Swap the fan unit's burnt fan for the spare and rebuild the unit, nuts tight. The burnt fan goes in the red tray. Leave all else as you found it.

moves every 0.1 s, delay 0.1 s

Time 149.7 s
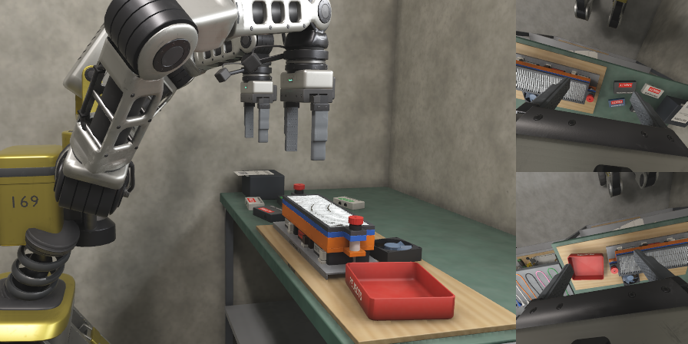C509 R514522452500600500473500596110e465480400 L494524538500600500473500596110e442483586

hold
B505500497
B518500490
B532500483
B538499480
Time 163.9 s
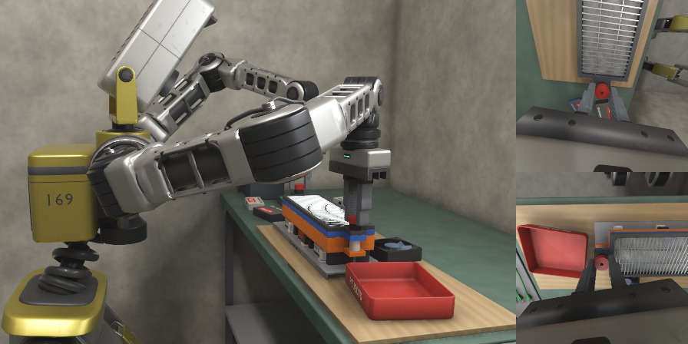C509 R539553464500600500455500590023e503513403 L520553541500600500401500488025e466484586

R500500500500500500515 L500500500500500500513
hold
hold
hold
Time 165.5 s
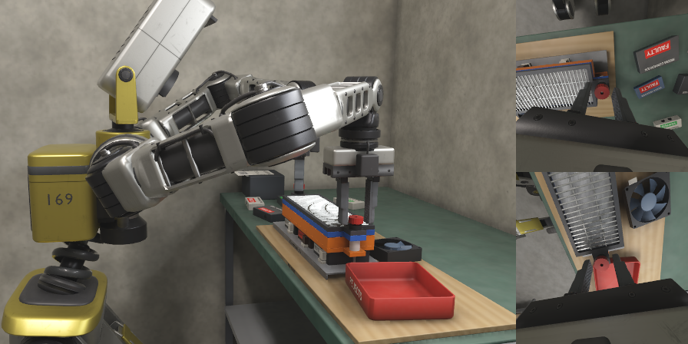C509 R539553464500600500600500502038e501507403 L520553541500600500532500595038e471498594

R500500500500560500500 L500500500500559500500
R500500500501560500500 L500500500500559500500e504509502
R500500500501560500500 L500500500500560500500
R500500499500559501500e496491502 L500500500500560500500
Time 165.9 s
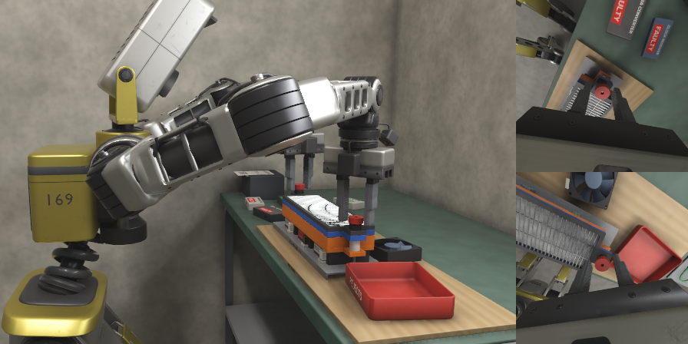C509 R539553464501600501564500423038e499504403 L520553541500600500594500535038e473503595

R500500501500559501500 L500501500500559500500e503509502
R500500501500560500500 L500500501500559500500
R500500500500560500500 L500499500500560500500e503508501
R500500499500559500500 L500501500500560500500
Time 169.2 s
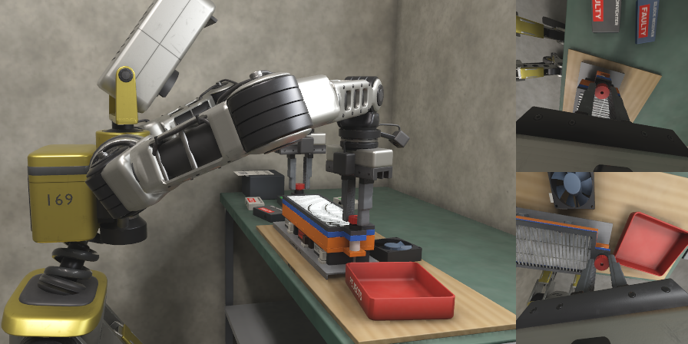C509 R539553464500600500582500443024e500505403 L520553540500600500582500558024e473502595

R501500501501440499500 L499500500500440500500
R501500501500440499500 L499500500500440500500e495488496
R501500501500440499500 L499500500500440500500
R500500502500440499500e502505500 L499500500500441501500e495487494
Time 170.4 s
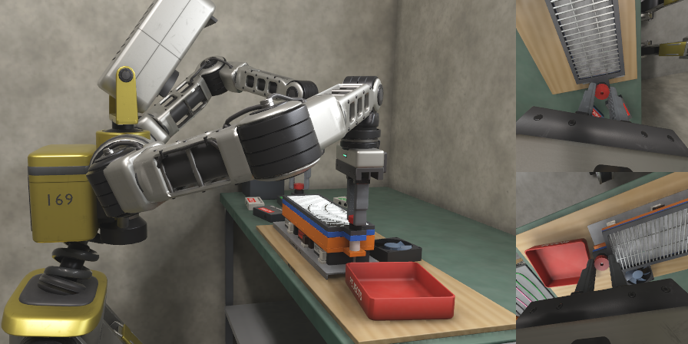C509 R539553464500600501466500594024e503512403 L520553540500600500400500499023e466485587

R500500500500487500500 L500500501500487500500
hold
hold
R500500500500500500514 L500500501500500500515
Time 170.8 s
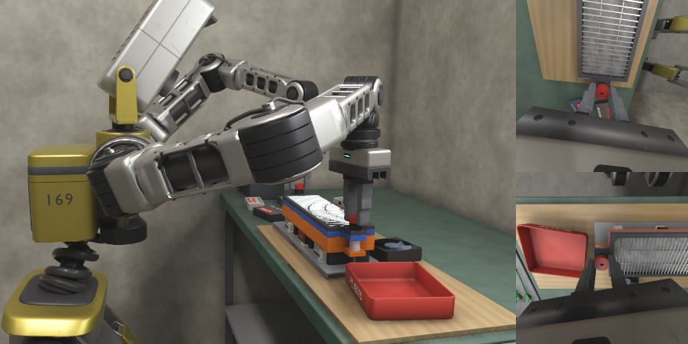C509 R539553464500600501455500590024e503513403 L520553540500600500401500488023e466485586

hold
hold
hold
R500500500500504500500 L500500499500505500500
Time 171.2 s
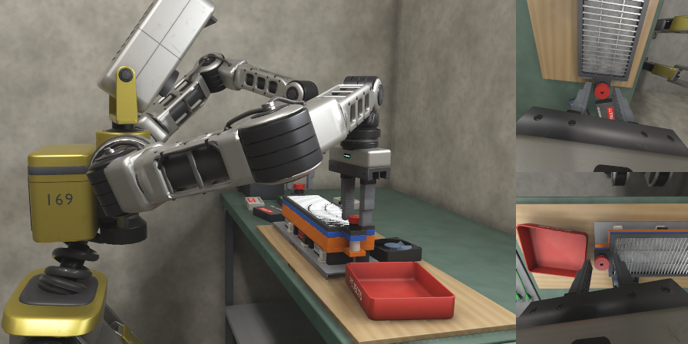C509 R539553464500600501455500589038e503513403 L520553541500600500401500488038e466485587

R500500500500525500500 L500500499500525500500e502504503
R500500500500547500500e498493501 L500500500500547500500
R499500500500557501500 L500500500500557500500
R500500501500559501500 L500500501500559500500e506514509
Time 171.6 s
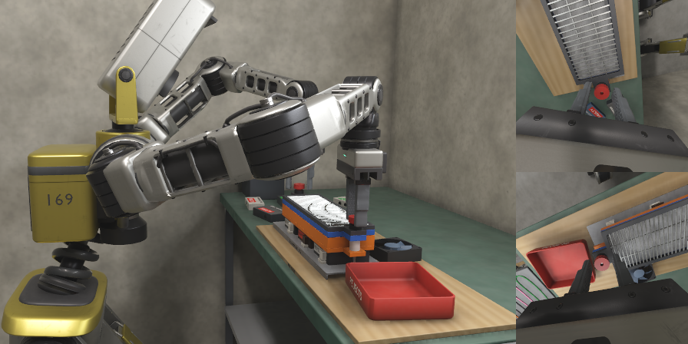C509 R539553464500600500522500598038e502511403 L520553541500600500415500553038e468489589

R500500500500560500500 L500500500500560500500
R500500500500560500500e497493499 L500500500500560500500e505513507
R500500500501560500500 L500500500500560500500
R500499500501560500500 L500500500500559500500e505512505
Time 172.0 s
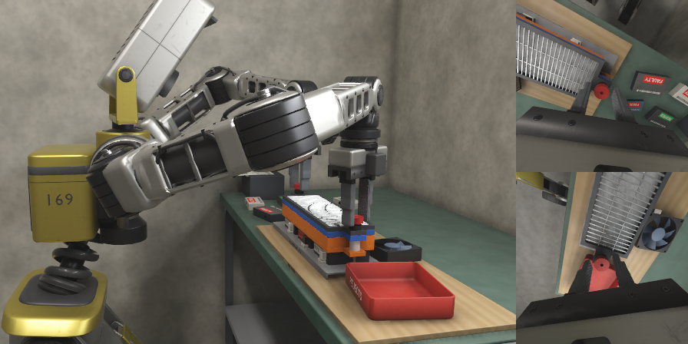C509 R539553464500600501584499554038e501508403 L520553541500600500478500598038e470495592

R500500500500560500500 L500500500500559500500
R500500500500559500500e497492501 L500500500500560500500e504511504
R500500500500559501500 L500501500500560500500
R500500500500560501500 L500500500500559500500e504510503
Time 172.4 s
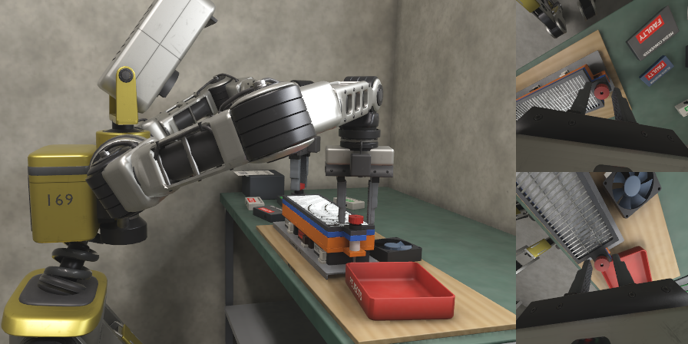C509 R539553464500600500591500459038e500506403 L520553541500600500570500572038e472500594

R500500500500560500500 L500500500500559500500
R500500500500560500500 L500500500500560500500e504509502
R500500500500559500500 L500500500500560500500
R500500500500559500500e496490502 L500500500500560500500
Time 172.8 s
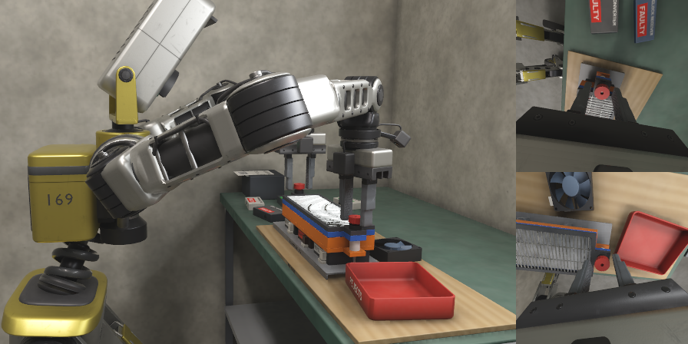C509 R539553464500600500536500407038e499503403 L520553541500600500600500502038e474504595

R500500500500560500500 L500501500500559500500
R500499500500560500500 L500500500500559500500e502507501
R500500500501560500500 L500500500500560499500
R500500500500560500500e496491502 L500500500500560500500
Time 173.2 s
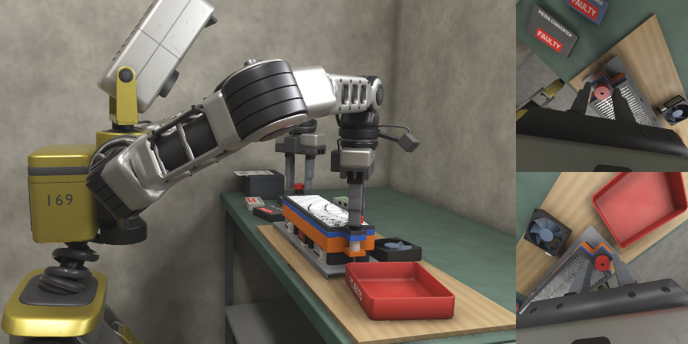C509 R539553464501600501441501420038e498499404 L520553541500600500556500417038e475508596

R500500500500559501500 L500500500500560500500
R500500500500559501500 L500500500500560500500e503507500
R500500500500560500500 L500500500500559500500
R500500500500556500500e495488504 L500500500500555500500e502506500
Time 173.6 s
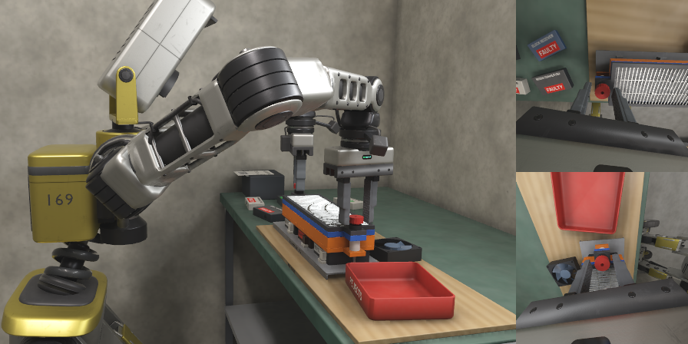C509 R539553464500600500401500484038e496495405 L520553541500600500482500402038e476512596

R500500500500535500500 L500500500500535500500
L500500500500513500500
R500500500500502500500
hold
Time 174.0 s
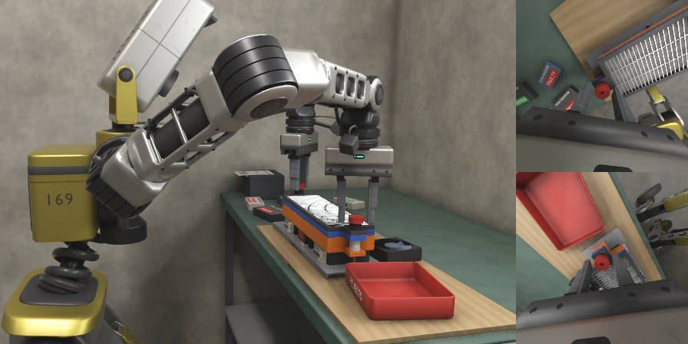C509 R539553464500600500401500516038e495493406 L520553541500600500453500412038e477513596

hold
R500500500500499500462 L500500500500500500462
hold
hold
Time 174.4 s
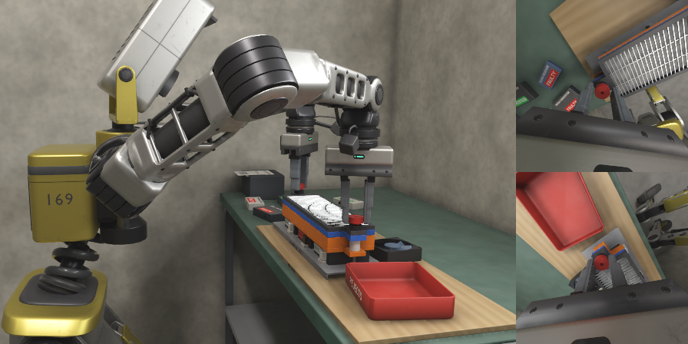C509 R539553464500600500401500515025e495493406 L520553541500600500453500412024e477513596

L500500500
R500500500500496500500 L500500500500496500500
R500500500500476500500 L500500500500475500500
R500500500500453500500 L500500500500453500500e497493500
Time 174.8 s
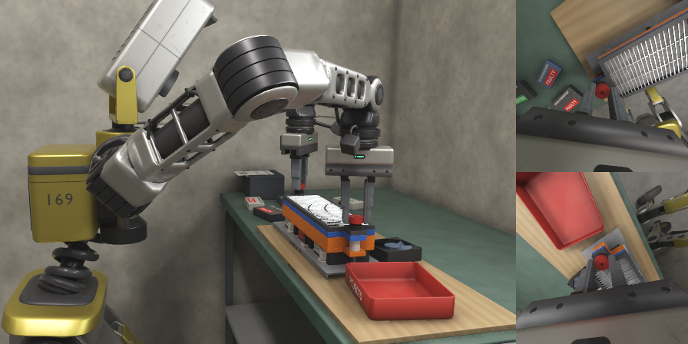C509 R539553464500600500400500500025e496494406 L520553541500600500466500406024e477513596

R500500500500442500500 L500500500500443500500
R500500500500441500500 L500500500500441500500
R501500500500441499500e503507497 L500500500500440500500e497490500
R501500500500440499500 L500500500500440500500
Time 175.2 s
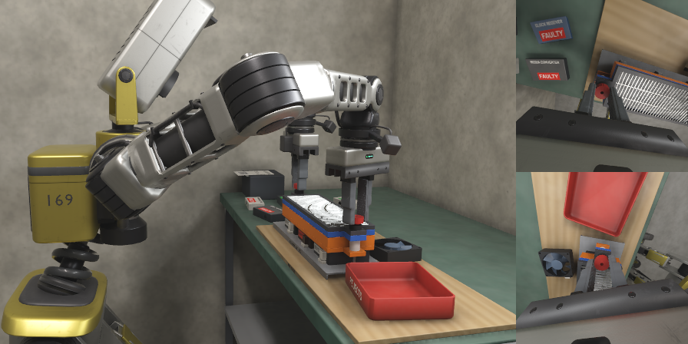C509 R539553464500600500444500417025e497499404 L520553540500600500559500420024e475509596

R501500500500440499500 L500500500500440500500
R501500500500441499500 L500500500500440500500e496490499
R501500500500441499500 L500500500500440500500
R501500501500440499500e502506499 L500500500500441500500e496489498
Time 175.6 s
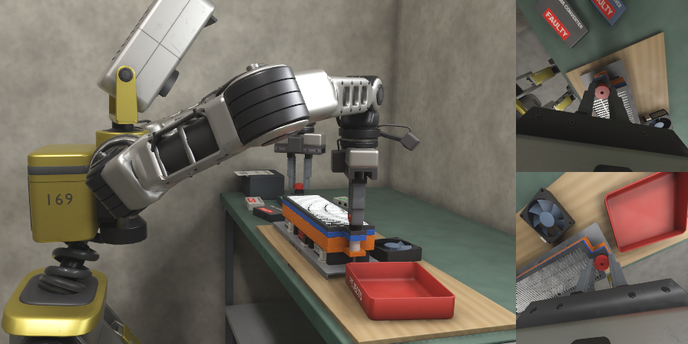C509 R539553464500600500529500404025e499502403 L520553540500600500600500495024e474505596

R501500501500440499500 L500500500500441500500
R501500501500440499500 L500500500500440500500e496489497
R501500501500440499500 L499500500500440500500
R501500501501440499500e502505499 L499500500500440500500e496489496
